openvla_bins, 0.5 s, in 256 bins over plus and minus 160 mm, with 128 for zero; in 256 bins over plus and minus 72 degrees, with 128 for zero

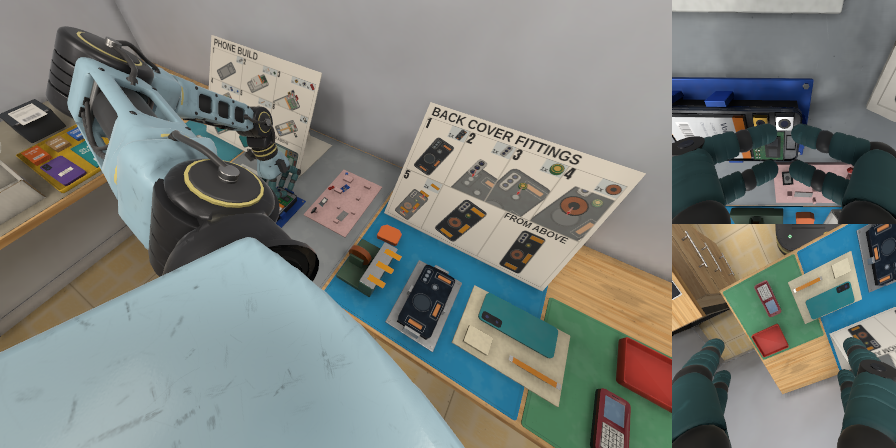R 505 127 267, 0 57 82, -53 -70 49, 112, tips 19 -66 131, 19 66 131, -19 66 131, -19 -66 131. L -148 -88 785, 19 66 73, 55 -68 48, 11, tips 19 13 109, 19 -13 110, -19 -13 109, -19 13 109. Base. Head 58 55. Camera 624, 0 -57 -82

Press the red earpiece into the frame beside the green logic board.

128 128 128 128 128 128 255 128 128 128 128 128 128 128 128 128 128 128 128 180 106 112 126 141 143 42 128 130 128 128 127 128 128 127 128 128 130 128 128 128 128 128 128
